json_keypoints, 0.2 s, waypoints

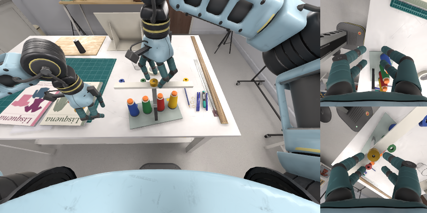R 400 11 307, 0 0 -100, 66 75 0, 39, tips 18 -28 131, 19 28 131, -19 27 131, -19 -27 131. L 334 249 195, 1 0 -100, 97 22 0, 32, tips 19 24 131, 19 -24 131, -19 -24 131, -19 24 131. Base. Head 0 57. Camera 123 2 557, 54 0 -84, 0 -100 0
{"right": {"points": [399.4, 10.8, 426.9, 380.0, -11.7, 306.9, 419.1, 32.9, 306.8], "thumb": [18.4, -27.7, 130.9], "index": [18.6, 27.8, 131.5], "middle": [-18.6, 27.1, 130.9], "ring": [-18.6, -27.3, 130.8]}, "left": {"points": [333.4, 249.5, 315.0, 359.3, 254.8, 195.2, 308.8, 243.1, 194.9], "thumb": [18.6, 24.3, 131.1], "index": [18.6, -23.7, 130.9], "middle": [-18.6, -23.7, 130.9], "ring": [-18.6, 23.8, 130.9]}, "base": [0.0, 0.0, 0.000], "head": [0.001, 1.000]}

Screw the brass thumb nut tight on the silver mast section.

{"right": {"points": [399.2, 10.7, 426.9, 387.9, -2.6, 306.9, 410.8, 23.6, 306.9], "thumb": [18.4, -15.7, 130.9], "index": [18.6, 14.8, 130.5], "middle": [-18.6, 15.1, 130.9], "ring": [-18.6, -16.3, 130.8]}, "left": {"points": [333.3, 249.5, 315.1, 359.2, 254.7, 195.2, 308.6, 243.1, 195.0], "index": [18.6, -23.8, 130.9], "middle": [-18.6, -23.1, 130.8], "ring": [-18.6, 23.9, 130.9]}, "base": [-0.1, 0.0, 0.000]}
